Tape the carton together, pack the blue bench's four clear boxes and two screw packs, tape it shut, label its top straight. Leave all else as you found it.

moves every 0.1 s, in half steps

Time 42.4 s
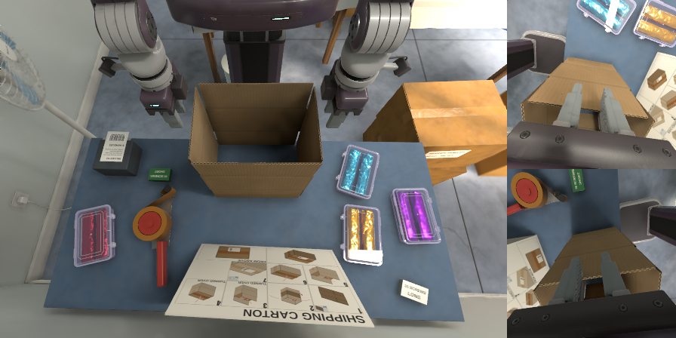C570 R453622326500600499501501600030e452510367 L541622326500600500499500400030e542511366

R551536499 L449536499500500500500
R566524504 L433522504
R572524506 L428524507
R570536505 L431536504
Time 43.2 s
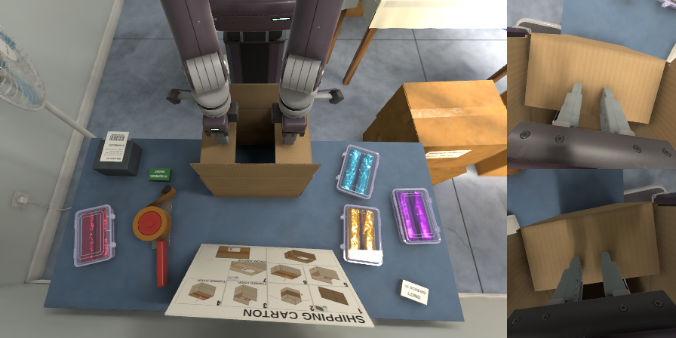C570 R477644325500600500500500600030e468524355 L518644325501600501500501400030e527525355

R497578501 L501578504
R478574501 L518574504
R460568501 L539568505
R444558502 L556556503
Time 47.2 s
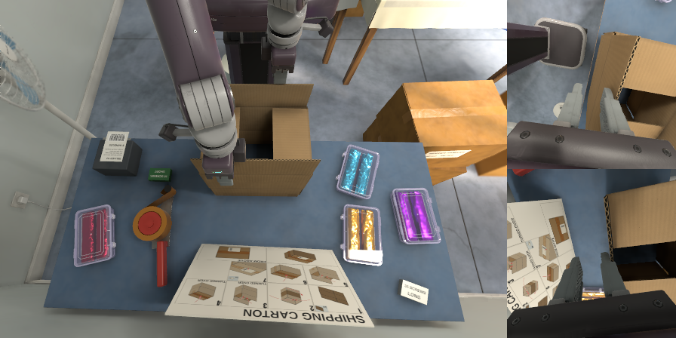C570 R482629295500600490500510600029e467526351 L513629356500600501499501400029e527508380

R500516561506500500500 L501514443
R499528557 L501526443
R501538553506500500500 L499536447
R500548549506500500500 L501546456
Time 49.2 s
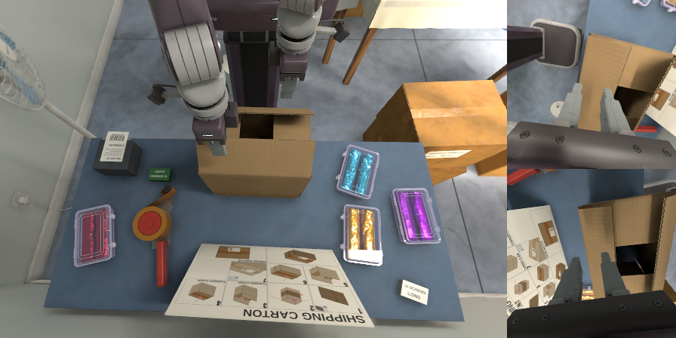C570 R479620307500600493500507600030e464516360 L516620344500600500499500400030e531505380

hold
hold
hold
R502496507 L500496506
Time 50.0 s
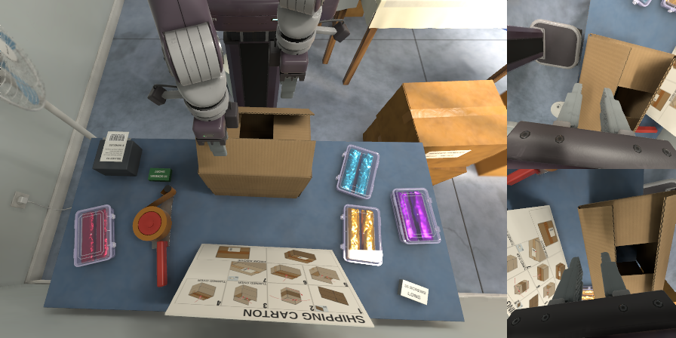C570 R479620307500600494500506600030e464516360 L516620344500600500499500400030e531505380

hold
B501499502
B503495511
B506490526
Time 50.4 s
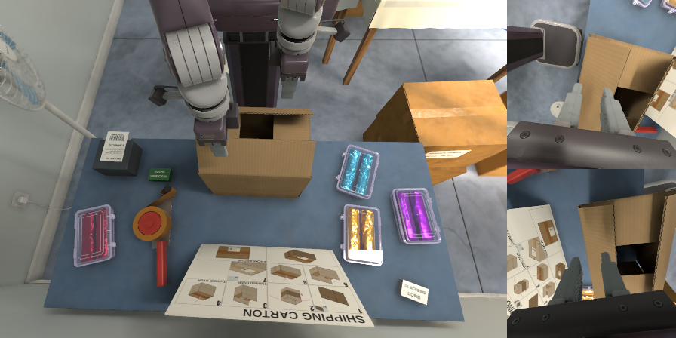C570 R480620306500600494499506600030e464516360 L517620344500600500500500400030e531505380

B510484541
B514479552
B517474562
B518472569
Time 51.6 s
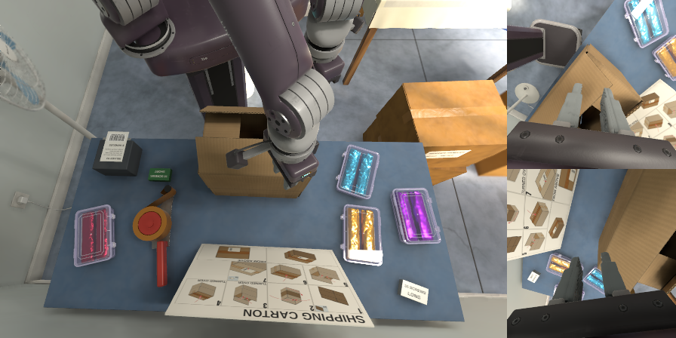C570 R514620289503600495453506588030e475516329 L528620339500600501547500412030e525505379

hold
hold
hold
hold
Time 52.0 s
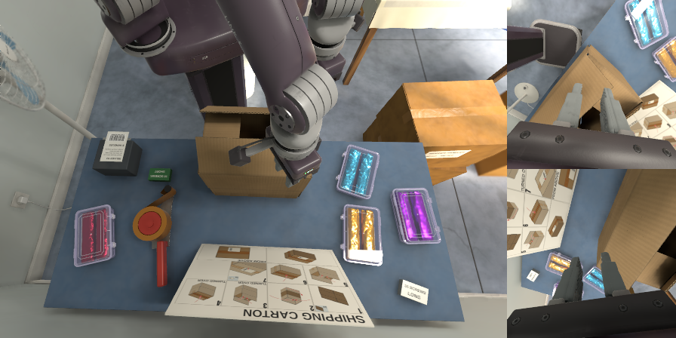C570 R514620290503600494453506588030e475516329 L529620341500600500547500412030e525505379

hold
hold
hold
hold
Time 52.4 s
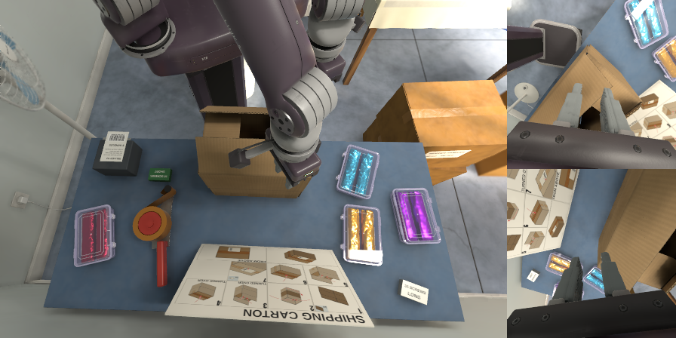C570 R514620289503600495453506588030e475516329 L528620340500600500547500412030e525505379

R461526474504526501503
R420554443506552502505
R401566432508564503500
R397566437505566504503
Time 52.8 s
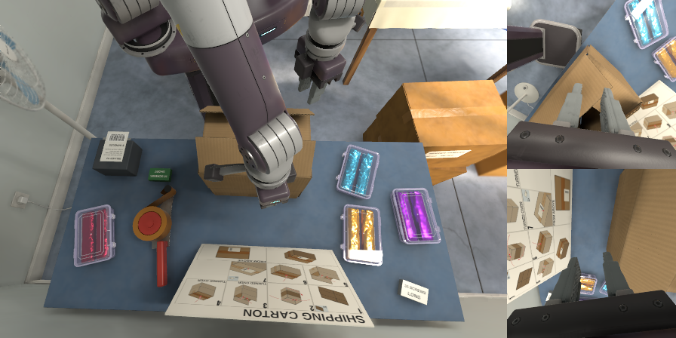C570 R501629280501600498481502598035e472521320 L529620340500600500547500412030e525505379

R394566444505566504500
R394564451503564503500
R392564456503564503500
R392564458501566503505
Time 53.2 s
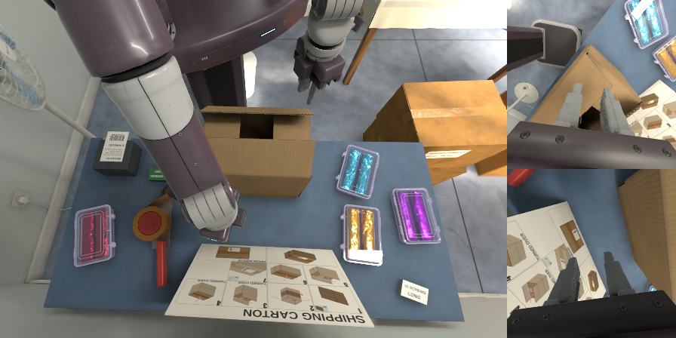C570 R479643269499600502528498596038e463530307 L528620340500600500547500412030e525505379

R389566461499566502500
R387566467499566502500
R385564471499566502500
R386562475497564501505
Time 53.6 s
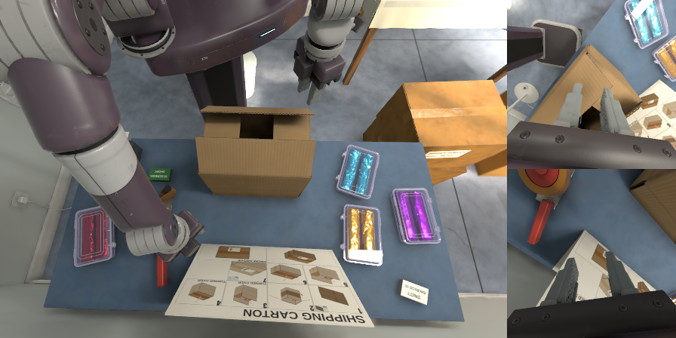C570 R455658261500600504570497571043e449542297 L528620340500600500547500412030e525505379

R384564481497564501500
R382564486496564501500
R383562489495564502500
R390556493495560502500
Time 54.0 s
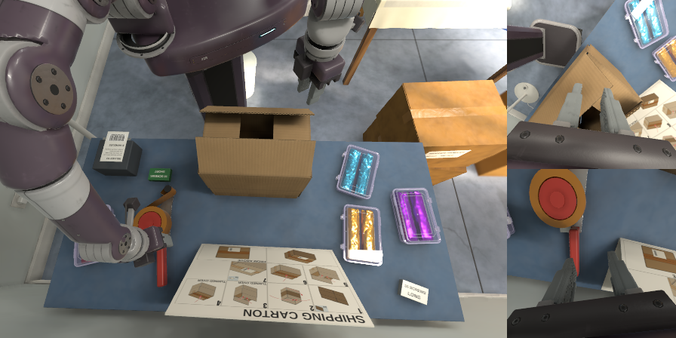C570 R431672258501600502595498532048e433554292 L528620340500600500547500412030e525505379

R429536498495538502500
R474512502497514503503
hold
hold
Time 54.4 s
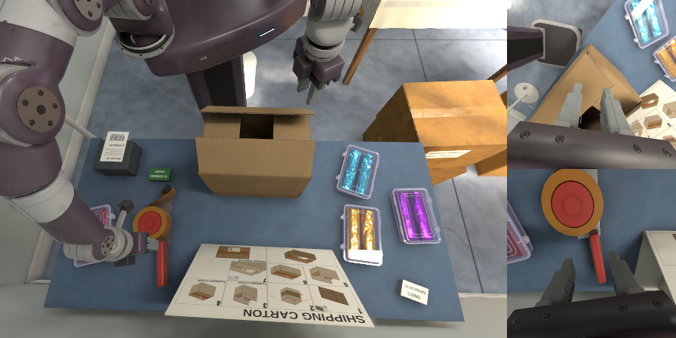C570 R421677257500600501599500515051e427558292 L528620340500600500547500412030e525505379

hold
hold
hold
hold
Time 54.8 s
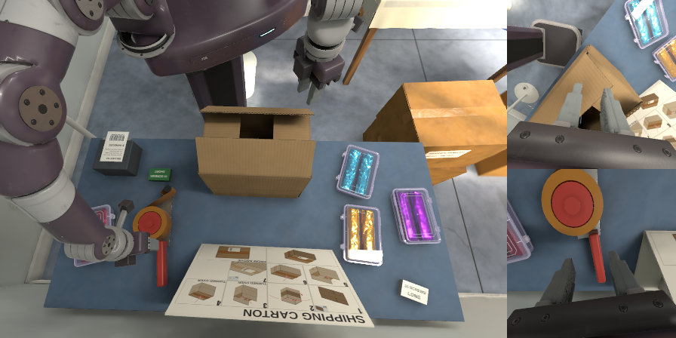C570 R422677257500600500599500516051e427558292 L528620340500600500547500412030e525505379

R501496503
R504496501
hold
hold
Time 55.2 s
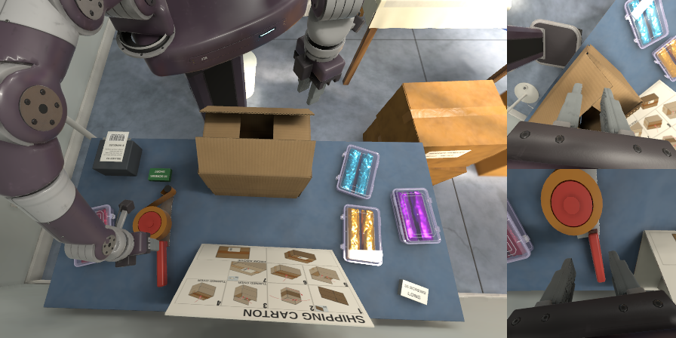C570 R422676257500600500599500516051e427558292 L528620340500600500547500412030e525505379

hold
R504534501
R510570501498500499500
R510580501
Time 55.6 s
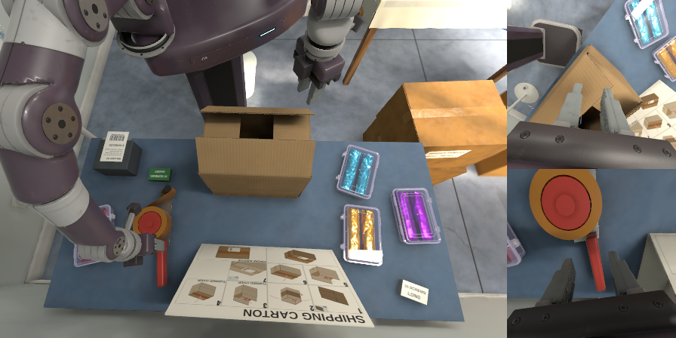C570 R423686257500600500599500516051e428565291 L528620340500600500547500412030e525505379

R509570499
R506560502
R503550503
R501544503
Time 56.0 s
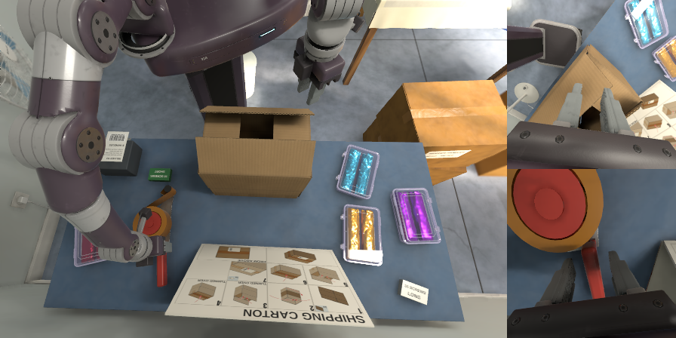C570 R424698257500600500599500515051e428579290 L528620340500600500547500412030e525505379

R501542503
R501526503
hold
hold
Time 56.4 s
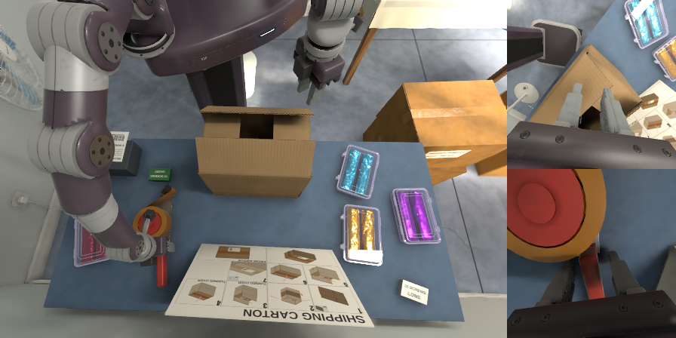C570 R424704256500600500599500516051e428585291 L528620340500600500547500412030e525505379

R501496504500500500460
R501498503500500500460
R499498502500500500466
hold
hold
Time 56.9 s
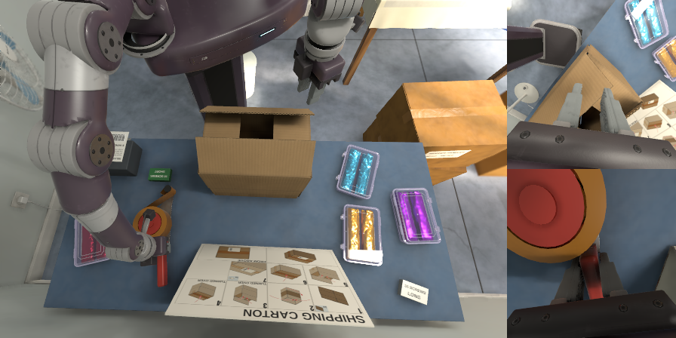C570 R424704257500600500599500515026e428585291 L528620340500600500547500412030e525505379

hold
R501498503
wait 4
R501478503
R501456503
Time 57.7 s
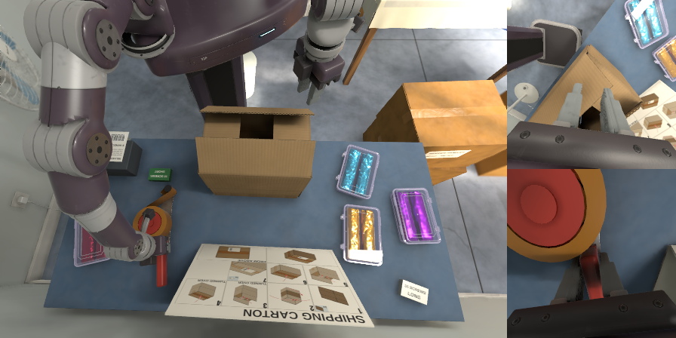C570 R424703257500600500599500515027e428583290 L528620340500600500547500412030e525505379

R499430502
R501416504
R501404504
R500404500500500500500
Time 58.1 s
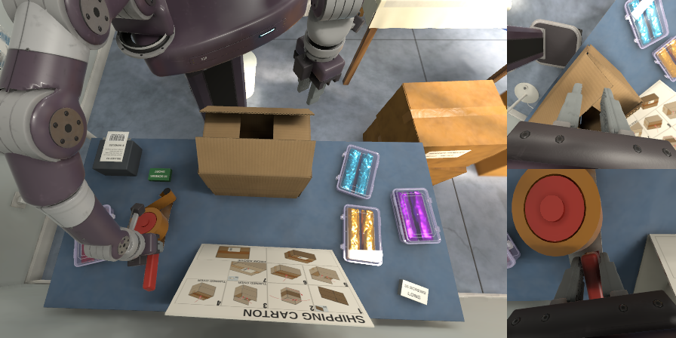C570 R424684257500600499599500515027e428567291 L528620340500600500547500412030e525505379

R498400493497500501500
R499402491495500502500
R498432493
R501472498
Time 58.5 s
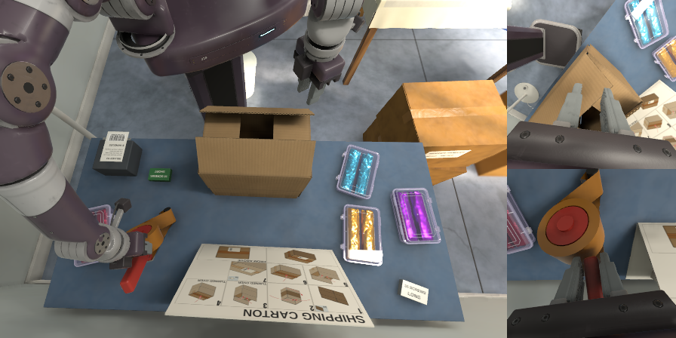C570 R423669255500600497599501515027e428552294 L528620340500600500547500412030e525505379

R500494500500500500500
hold
hold
hold
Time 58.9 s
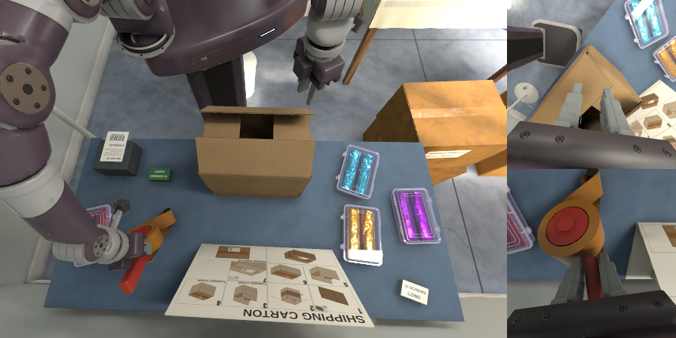C570 R423669255500600497599500515026e428552294 L528620340500600500547500412030e525505379

B498503495
B495508487
B492515478
R501494509 B489521470
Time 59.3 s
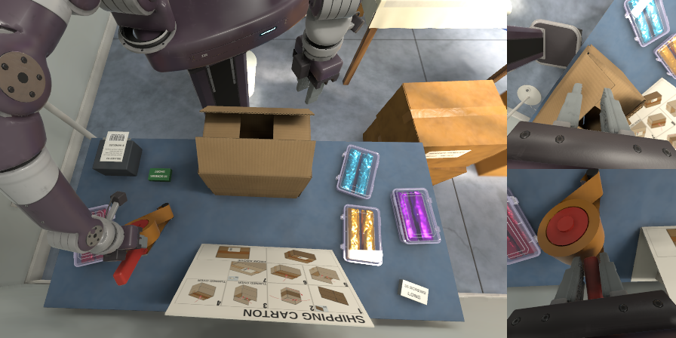C570 R419669261501600497599500511026e426551299 L528620341500600501543500410030e526505380

B485526461
B482532453
R501496503 B480537446
B478542439
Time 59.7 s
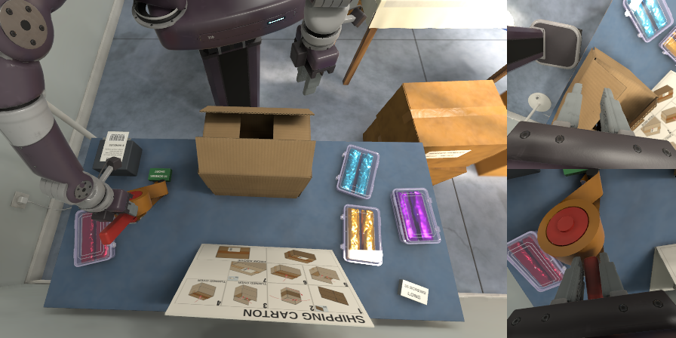C570 R410669281500600497600500498026e422551318 L527620347500600500531500405030e531505386

B476545433
B475549428
B474552424
R502512520 B472555420
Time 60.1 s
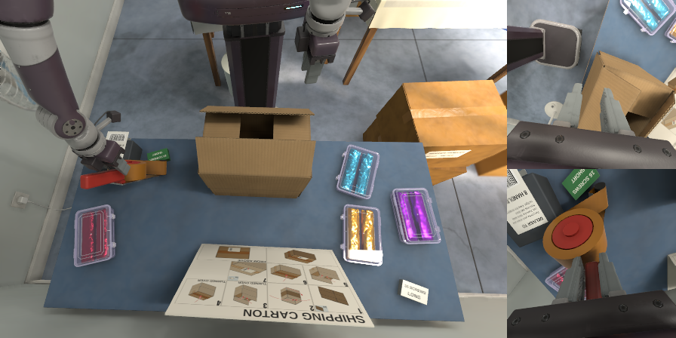C570 R404663313500600492598498479024e420548349 L533620356499600500512500401030e540505392

R488516509504500501500 B508487519
hold
hold
hold
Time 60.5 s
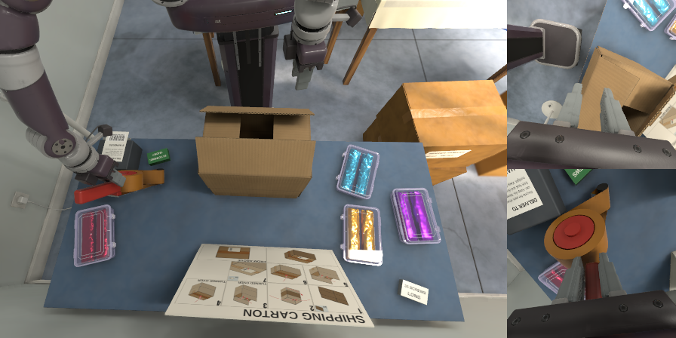C570 R398667302503600493598496482024e418550343 L524620350501600501515501401030e537505391

R526484524
hold
hold
hold
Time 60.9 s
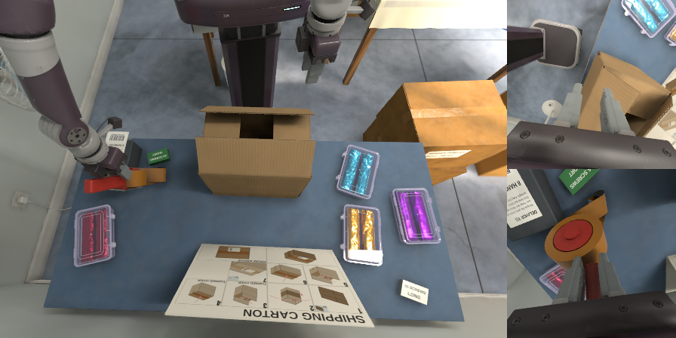C570 R403665306499600493598499482024e419550344 L530620354500600500515500401030e538505391

hold
hold
hold
hold
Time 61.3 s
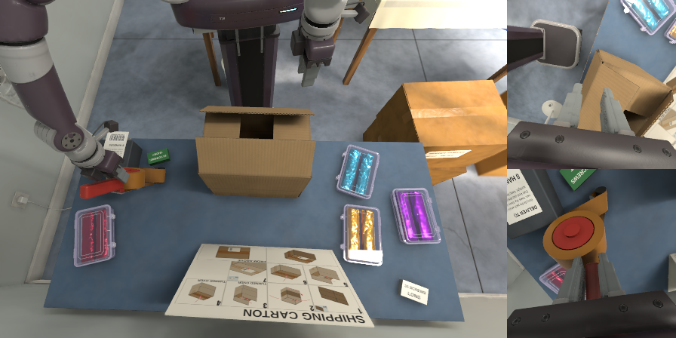C570 R401666305500600492598499482023e419550344 L528620353500600500515500401030e538505391

hold
hold
hold
R507504479504500501500
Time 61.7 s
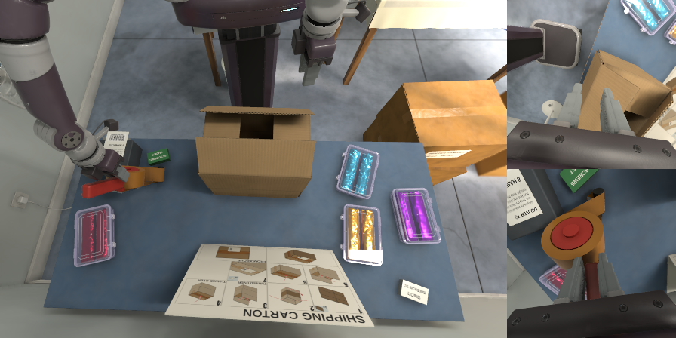C570 R401666305501600494598498482022e419550344 L528620353500600500515500401030e538505391

R518510460506502502500
R523514451505502504500
R525520452503502503500
R527530454
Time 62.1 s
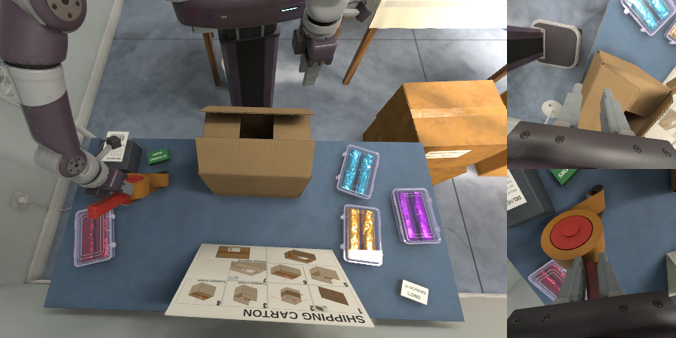C570 R406668295501600502598499481023e423558338 L529620353500600500515500401030e538505391

R530540455497504503500
R532548462
R532554469
R534554480492502504500
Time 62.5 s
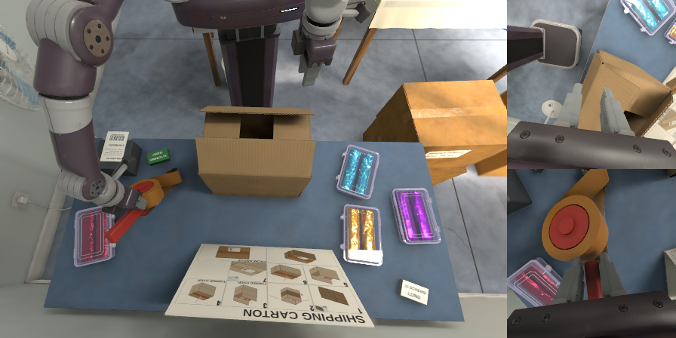C570 R412676287502600503598499479026e427570334 L528620353500600500515500401030e538505391

R535552491
R534554501494504504500
R533556509
R529550514
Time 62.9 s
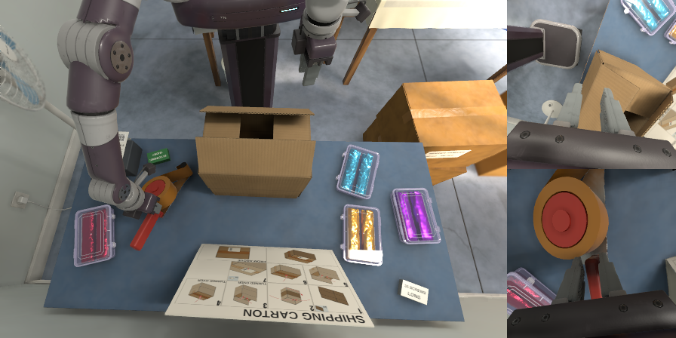C570 R419689287500600501597501477024e432579333 L529620353500600500515500401030e538505391

R524550521
R519538519
R515536524498502499500
R512532521
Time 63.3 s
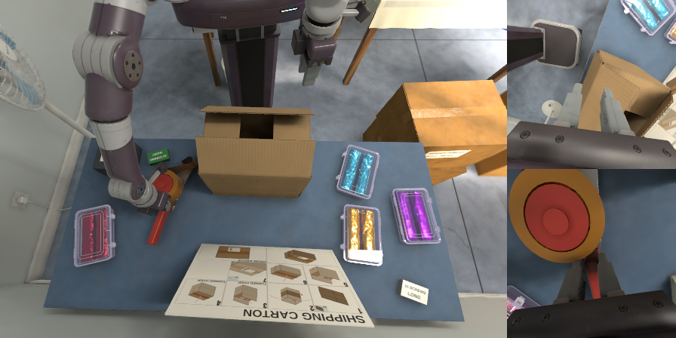C570 R423696290500600501597500477022e434585333 L528620353500600500515500401030e538505391

R510534520500500500520
R508530520
hold
hold
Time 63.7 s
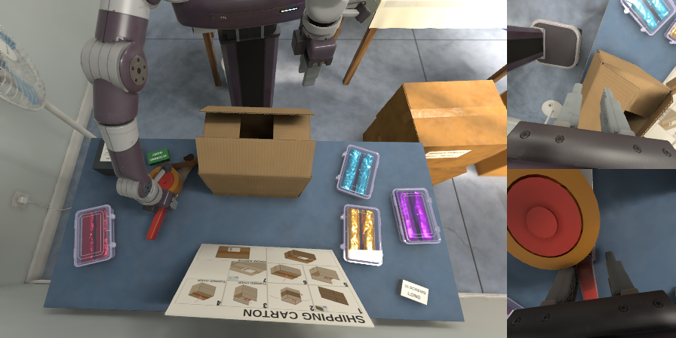C570 R424702293500600501597501477042e434588334 L528620353500600500515500401030e538505391

hold
hold
hold
hold
hold
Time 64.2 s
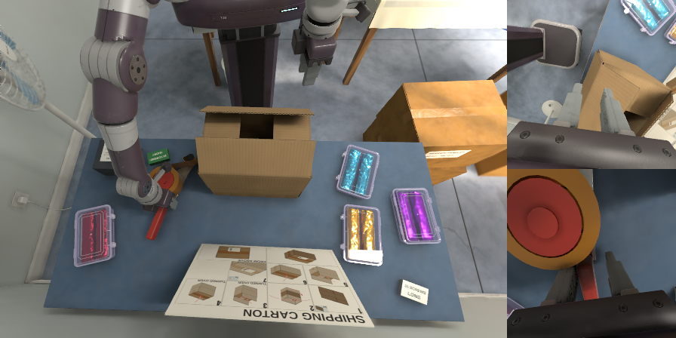C570 R424701293500600501597500477042e434588334 L528620353500600500515500401030e538505391

R497506497498502499500
R492514493498504499500
R490518492498506499500
R490516492498506499500
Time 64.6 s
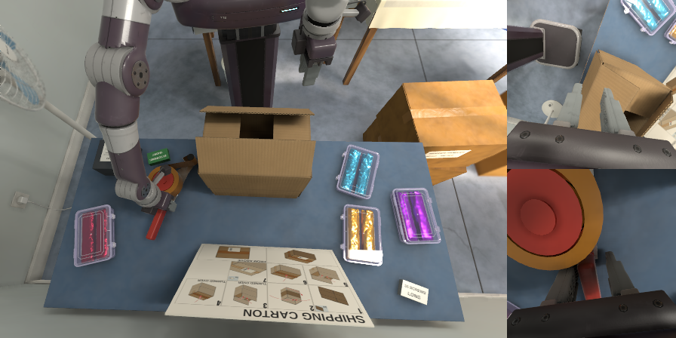C570 R422704291500600500597500474042e433593335 L528620353500600500515500401030e538505391

R495510496
hold
hold
R501496503499500502460
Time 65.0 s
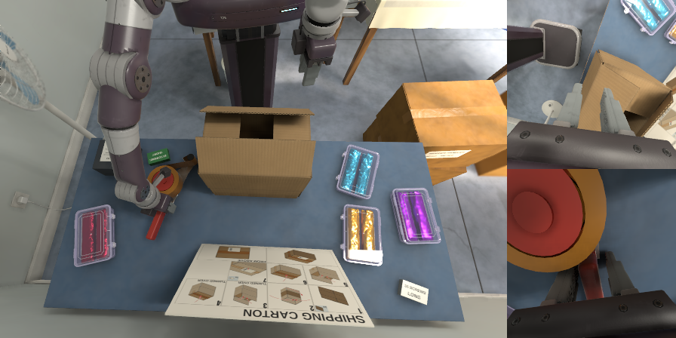C570 R421706291501600500596499473042e433596335 L528620353500600500515500401030e538505391

R501496503500500500460
R501496503500500500468
hold
hold
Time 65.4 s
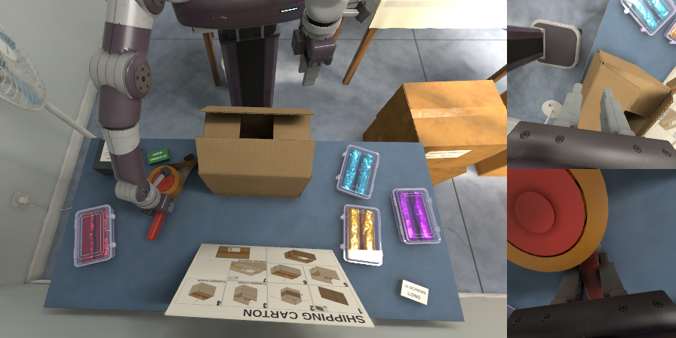C570 R421706291500600500596500473026e433595335 L528620353500600500515500401030e538505391

hold
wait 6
R501470503483500505500
R502444505470500508500
R504430512465500509500
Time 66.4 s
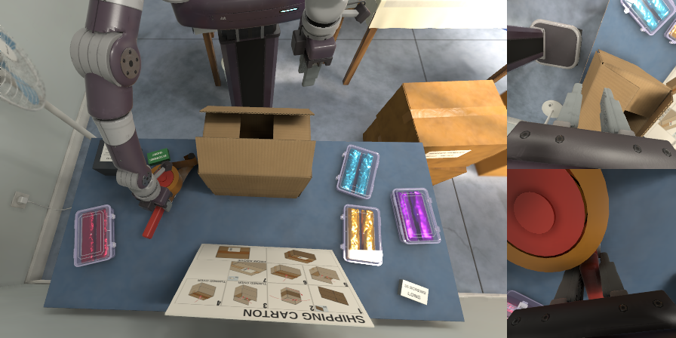C570 R421699291496599484596499473027e433584335 L528620353500600500515500401030e538505391

R505430517467500510500
R504430514467500510500
R504434514467500510500e506446525 Le500500500
R503440516465500509500e505458527 Le502502501
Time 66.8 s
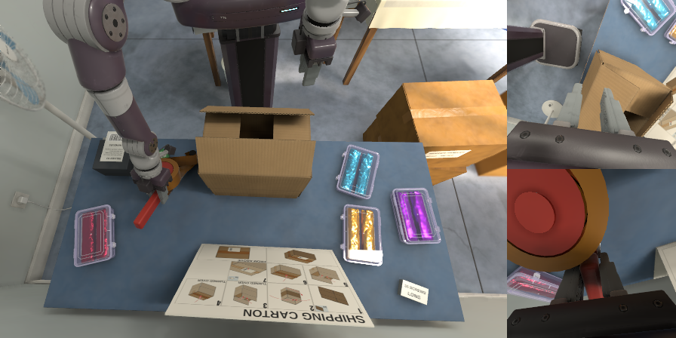C570 R422685294489590458596499473026e434568338 L528620353500600500515500401030e538505391

R504442518465500509500
R504444520465500509500
R505446521464500511500
R507448523464502511500
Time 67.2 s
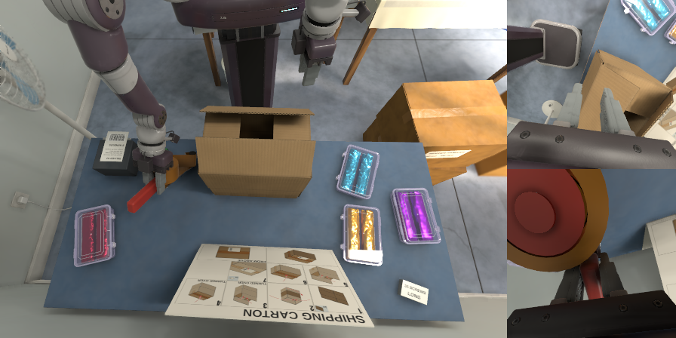C570 R423674298483574435596499474026e435562343 L528620353500600500515500401030e538505391

R507446523464502511500
R507440523465500509500
R507434523463500508500
R506430525463500510500
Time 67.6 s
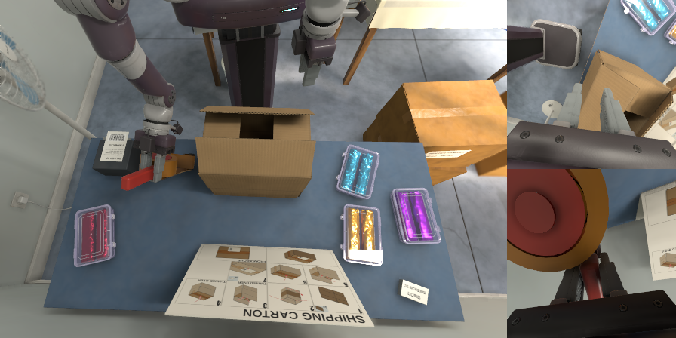C570 R424661303478553418596498474026e436561347 L528620353500600500515500401030e538505391

R506434525464500511500
R505458515478500507500
R502482505
hold
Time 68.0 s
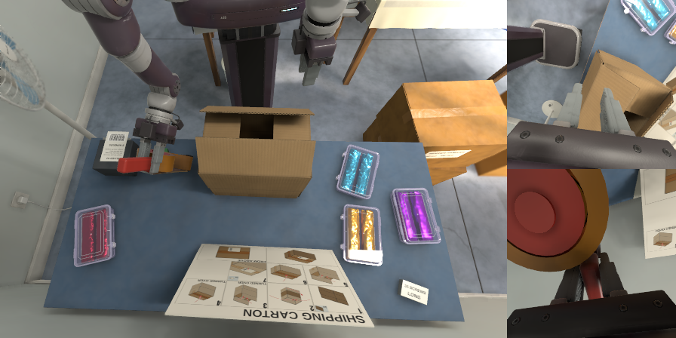C570 R425654305477541412597499474026e437562349 L528620353500600500515500401030e538505391

R501498503500500500500
hold
hold
R501496503
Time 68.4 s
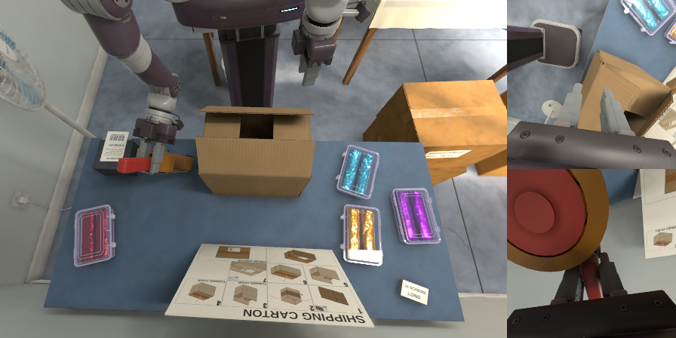C570 R425654305477541412597499474026e437562349 L528620353500600500515500401030e538505391

hold
R502498501
hold
hold
hold
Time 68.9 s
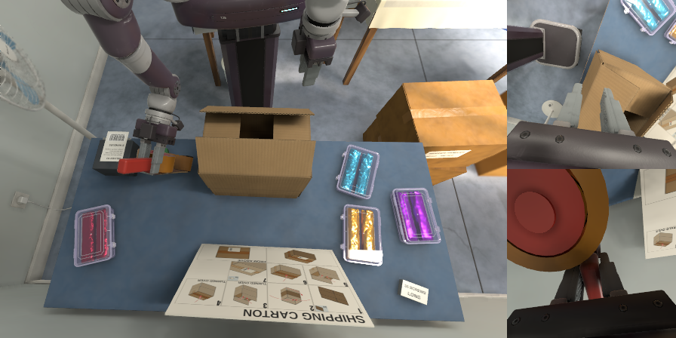C570 R425655305477541412596499474026e437562349 L528620353500600500515500401030e538505391

R500452500497500501500
R500414500495500502500
R500432500
hold
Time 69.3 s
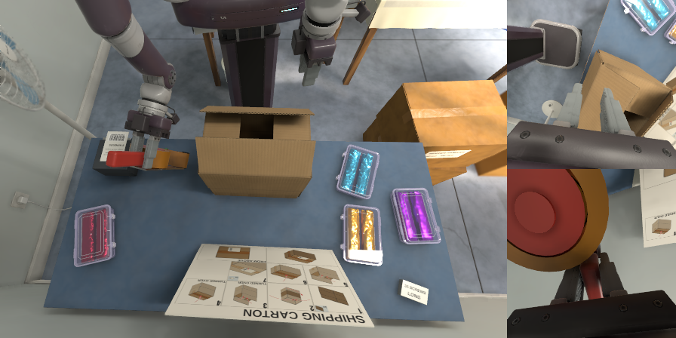C570 R425643305476539411596499474026e438552352 L528620353500600500515500401030e538505391

R502494501
hold
R501496503500500500500 B499501499
B498505494
